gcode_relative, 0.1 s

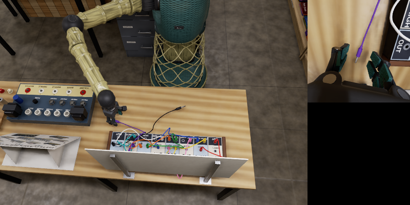R 838 -339 895, 0 -2 -100, 97 -25 0, 62. Base. Camera 1381 21 2160, -46 -10 -88, -9 99 -7

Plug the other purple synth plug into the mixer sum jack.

G91 G1 X-0.1 Y0.0 Z-1.7
